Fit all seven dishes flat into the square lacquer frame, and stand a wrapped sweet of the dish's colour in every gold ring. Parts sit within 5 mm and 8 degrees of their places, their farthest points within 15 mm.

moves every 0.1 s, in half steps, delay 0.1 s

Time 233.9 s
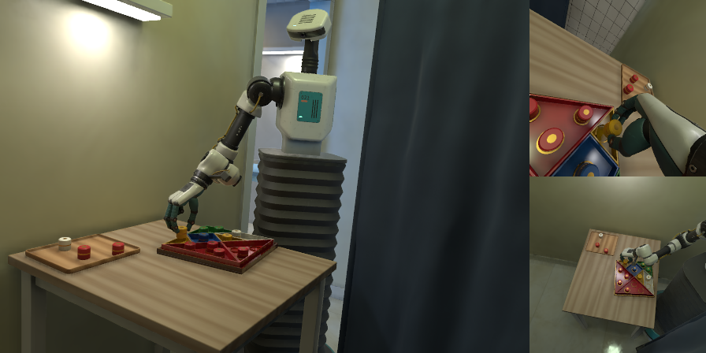C508 R445582540500600500423499437025t515527624i524567625m506567625r490543556l478541551e460544636

R501508497
hold
hold
hold
R504502499
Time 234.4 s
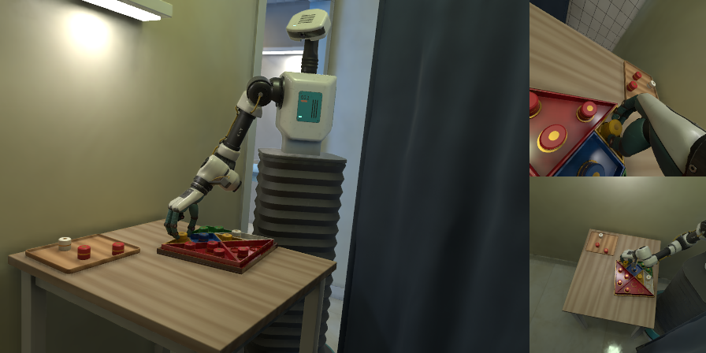C508 R445586540500600500423500437025t515527624i524567625m506567625r490543556l478541551e462545636

R504508499
R504510499
R503508498
R502506499
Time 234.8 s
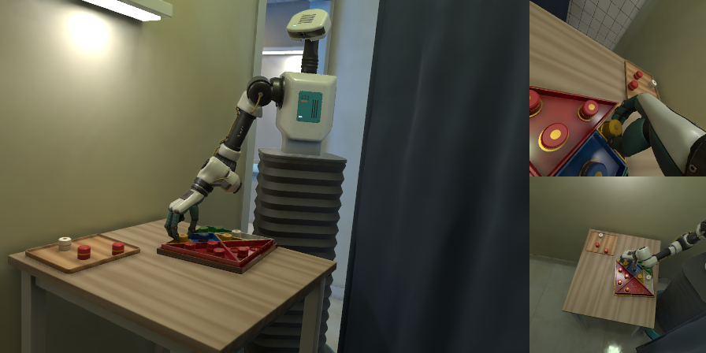C508 R445588540500600500423500437025t515527624i524567625m506567625r490543556l478541551e463545636

hold
Rt503511498
hold
hold
